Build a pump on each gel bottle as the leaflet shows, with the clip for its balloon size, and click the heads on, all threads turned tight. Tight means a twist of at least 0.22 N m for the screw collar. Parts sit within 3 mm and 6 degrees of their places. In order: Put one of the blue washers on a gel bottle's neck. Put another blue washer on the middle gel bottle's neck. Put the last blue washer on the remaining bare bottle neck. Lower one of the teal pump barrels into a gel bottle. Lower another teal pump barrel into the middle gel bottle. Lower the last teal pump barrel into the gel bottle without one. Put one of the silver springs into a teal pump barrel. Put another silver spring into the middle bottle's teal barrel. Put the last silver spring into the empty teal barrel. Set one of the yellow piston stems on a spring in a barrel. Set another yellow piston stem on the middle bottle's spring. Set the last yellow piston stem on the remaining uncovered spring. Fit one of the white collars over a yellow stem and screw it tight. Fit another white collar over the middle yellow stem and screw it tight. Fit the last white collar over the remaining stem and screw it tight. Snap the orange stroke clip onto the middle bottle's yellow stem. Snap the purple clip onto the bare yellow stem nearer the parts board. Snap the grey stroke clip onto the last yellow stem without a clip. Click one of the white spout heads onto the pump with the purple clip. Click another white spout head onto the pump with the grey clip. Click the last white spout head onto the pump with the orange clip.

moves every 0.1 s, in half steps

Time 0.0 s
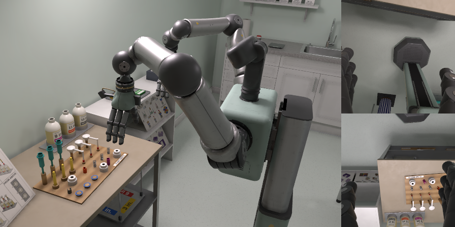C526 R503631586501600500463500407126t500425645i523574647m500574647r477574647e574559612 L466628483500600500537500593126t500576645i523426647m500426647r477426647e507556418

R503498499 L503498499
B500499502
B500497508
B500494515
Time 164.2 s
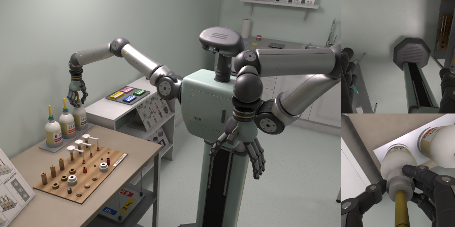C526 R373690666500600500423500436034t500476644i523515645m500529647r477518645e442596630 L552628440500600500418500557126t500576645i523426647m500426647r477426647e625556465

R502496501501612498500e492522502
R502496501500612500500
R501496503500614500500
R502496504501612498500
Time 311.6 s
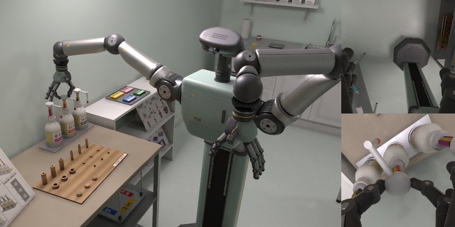C526 R361669640498600497421497438033t500473644i523578645m500524646r477583643e438588617 L552628440500600500418500557126t500576645i523426647m500426647r477426647e624556465

hold
R499500502
R495496504
R498498503
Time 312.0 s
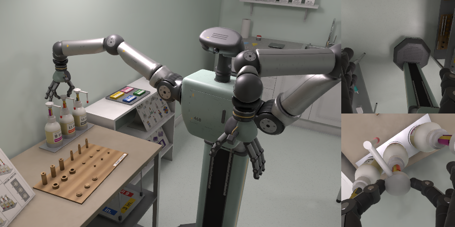C526 R360669641498600497421497438033t500473644i523578645m500524646r477583643e437589616 L552628440500600500418500557126t500576645i523426647m500426647r477426647e624556465

R502502501
R510502499
R514502496t500516495i500499500m500476491r500499500
Rt500505499i500499500m500491498
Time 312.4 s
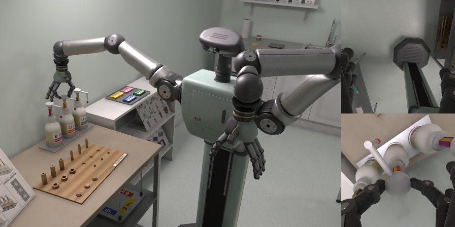C526 R361669640498600497421497438033t500473644i523578645m500524646r477582643e438588617 L552628440500600500418500557126t500576645i523426647m500426647r477426647e625556465

Rt500499500i500501500m500500501r500501500
Ri500501500m500501500
Rt500499500
Rt500499500r500499500
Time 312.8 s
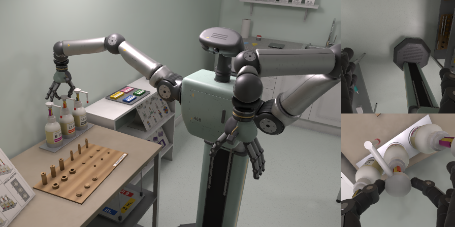C526 R361669640498600497421497438037t500471644i523579645m500527646r477584643e438588617 L552628440500600500418500557126t500576645i523426647m500426647r477426647e624556465

Rt500497500m500502500
Rt500493500i500508496m500507500r500506496
Rt500493500i500514492m500507500r500511493
Rt500496500i500514492m500505500r500512492
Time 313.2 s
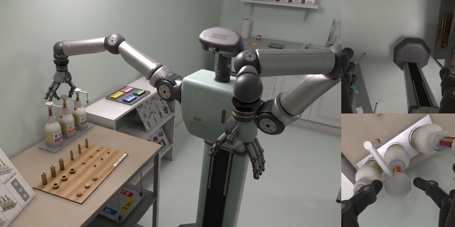C526 R361670640498600497421497438049t500466644i523588640m500532646r477590639e438588617 L552628440500600500418500557126t500576645i523426647m500426647r477426647e625556465

R504494500i500513491r500511492
R504484500i500511492r500510492
R504468500501500503500i500508493
R507446495i500505496
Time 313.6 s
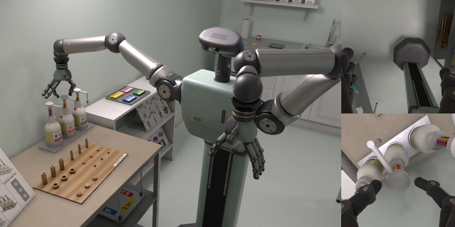C526 R361665640497600498421496438050t500465644i523601631m500533646r477601631e439586617 L552628440500600500418500557126t500576645i523426647m500426647r477426647e625556465

R514428485t500498500m500502500r500502498
R528422463t500494500i500503497m500506500
R545424443t500491500i500502498m500509500
R557432431t500489500m500511500
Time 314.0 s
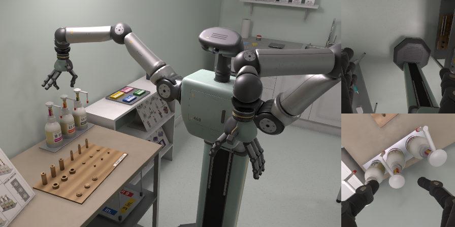C526 R368649630497600498421496438062t500459644i523601631m500540646r477602629e446575615 L552628440500600500418500557126t500576645i523426647m500426647r477426647e625556465

R559442428t500488500i500502498m500512500e554444499
R554450432t500488500m500512500e548450493
R547456439e538464494
R532466456i500503497e524478495
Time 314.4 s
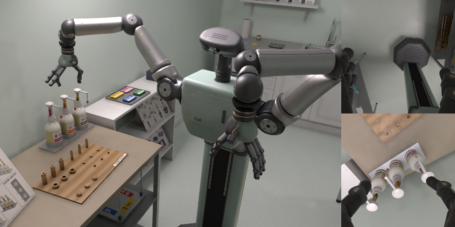C526 R379639616497600498421496438087t500448645i523601631m500552646r477602629e458564616 L552628440500600500418500557126t500576645i523426647m500426647r477426647e624556465

R521478473
R512490488
R505496499
hold
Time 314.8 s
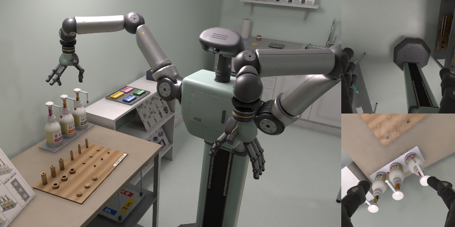C526 R380637614497600498421496439089t500446645i523601631m500553646r477602629e460562616 L552628440500600500418500557126t500576645i523426647m500426647r477426647e624556465

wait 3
R504498500
R504498500
hold
hold
Rt500498501i500502499m500501501r500499501
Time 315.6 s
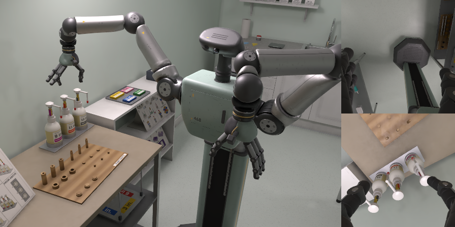C526 R380637614497600497421496439089t500446645i523601631m500553646r477602629e460562616 L552628440500600500418500557126t500576645i523426647m500426647r477426647e624556465

Rt500493502i500495504m500506501r500492506
Rt500489502i500487509m500513501r500482512
Rt500482500i500478514m500513501r500476515
Rt500487500i500478512m500514499r500480511
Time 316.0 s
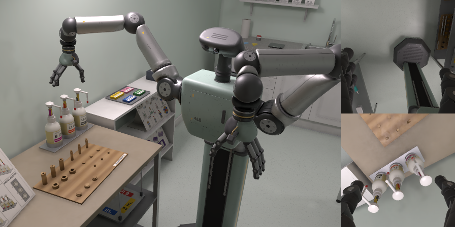C526 R380637614497600497421496439117t500432646i523585642m500567648r477583642e460562616 L552628440500600500418500557126t500576645i523426647m500426647r477426647e624556465

hold
Rt500495499r500494503
hold
Rt500497499
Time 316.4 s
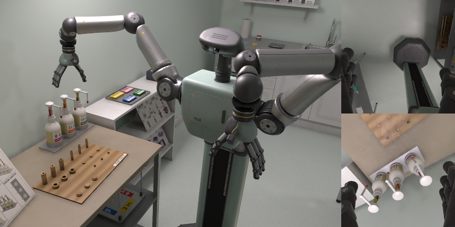C526 R380637614497600497421496439126t500425645i523574646m500573647r477575647e460562616 L552628440500600500418500557126t500576645i523426647m500426647r477426647e624556465

R497502501
R488508500501500498500
R471522502t500503500i500496500m500497500r500496500
R449540505500498500500t500507500i500493500m500493500r500493500
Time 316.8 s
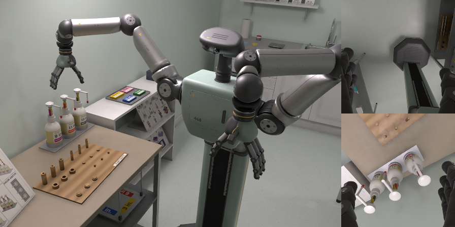C526 R377639614498600498421497438126t500425645i523573647m500573647r477573647e456564613 L552628440500600500418500557126t500576645i523426647m500426647r477426647e624556465

R431552506t500510500i500491500m500490500r500491500
R422560507502498501500t500511500i500490500m500490500r500490500
R424560507t500509500i500490500m500490500r500490500
R429554507499498502500t500507500i500489500m500490500r500490500
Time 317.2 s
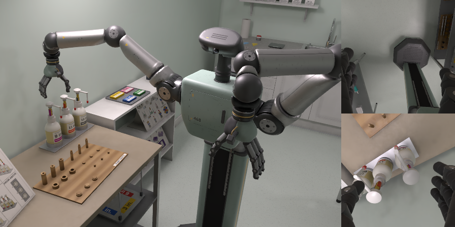C526 R358654615499600498422498437102t500438646i523559647m500558647r477559647e440576605 L552628440500600500418500557126t500576645i523426647m500426647r477426647e624556465

R443540506t500506500i500489500m500489500r500490500
R463528504t500506500i500489500m500489500r500489500
R483512502t500507500i500489500m500489500r500489500
R496502502t500508499i500489500m500489500r500489500
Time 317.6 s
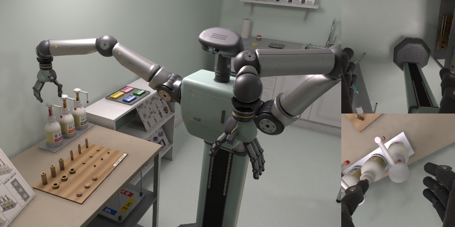C526 R350660616498600498423497437082t500445646i523545647m500545647r477546647e432586599 L552628440500600500418500557126t500576645i523426647m500426647r477426647e625556465

Rt500509499i500488500m500489500r500489500
Rt500509500i500495500m500495500r500491500
Rt500510500i500495500m500495500r500495500
Rt500510500r500497500
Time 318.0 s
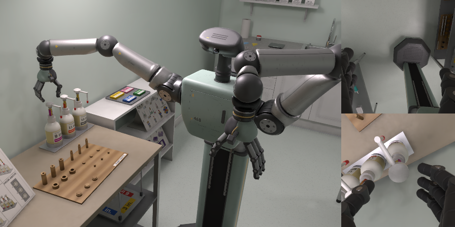C526 R350660616498600498423497437064t500455645i523537647m500537647r477537647e432586600 L552628440500600500418500557126t500576645i523426647m500426647r477426647e625556465

Rt500510500
Rt500501499i500497499m500497499r500497499
Rt500507499i500494499m500494499r500494499
R504504498500498500500t500502500i500499500m500499500r500500499
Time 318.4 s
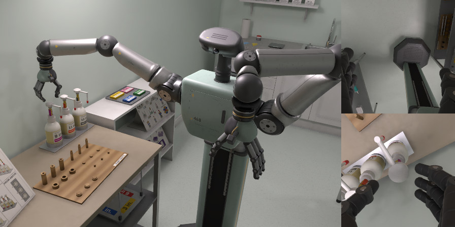C526 R350660616498600498423497436053t500462645i523533646m500533646r477533646e432586600 L552628440500600500418500557126t500576645i523426647m500426647r477426647e625556465

R503514495501498503500t500504500i500499500m500499500r500499500
R503530495t500501500i500502500m500503500r500503500
R502544497i500502500m500502500
R504552498
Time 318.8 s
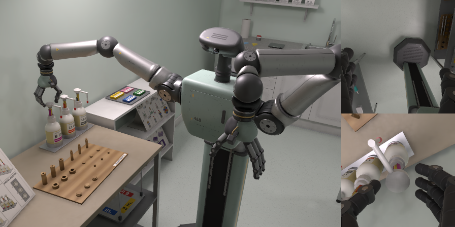C526 R350668615497600498423497436053t500463645i523534646m500534646r477535646e432588602 L552628440500600500418500557126t500576645i523426647m500426647r477426647e625556465

R503552499i500500501r500500501
R503540499t500504500i500496500m500496500r500496500
R504526500t500507500i500492500m500493500r500492500
R504514500t500510500i500490500m500490500r500490500
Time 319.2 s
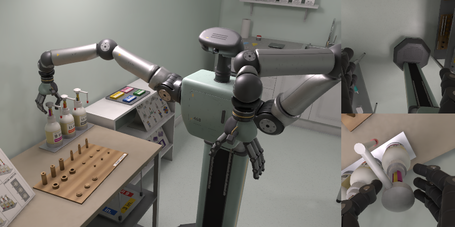C526 R350677615497600498423497436045t500467645i523530647m500530646r477530646e431592605 L552628440500600500418500557126t500576645i523426647m500426647r477426647e625556465

Rt500512500i500489500m500489500r500489500
Rt500512500i500488500m500488500r500489500
Rt500512500i500488500m500488500r500488500
Rt500502500i500499500m500499500r500499500
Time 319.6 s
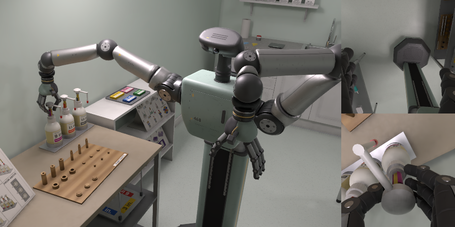C526 R350677615497600498423496436019t500480645i523516647m500517647r477517647e431592605 L552628440500600500418500557126t500576645i523426647m500426647r477426647e625556465

Rt500505498i500498499m500498499r500498499
Rt500502500i500498500m500498500r500498500
Rt500504500i500495500m500496500r500495500
Rm500496500
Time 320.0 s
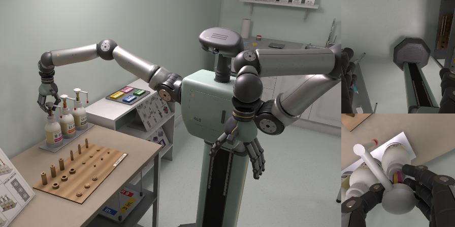C526 R350677615497600498423496436015t500483645i523514647m500515647r477515647e431592605 L552628440500600500418500557126t500576645i523426647m500426647r477426647e625556465

Rt500501500i500500499m500501500r500501500
Rt500503498i500500499m500499499r500500499
hold
Rt500503499i500498500m500496499r500498500
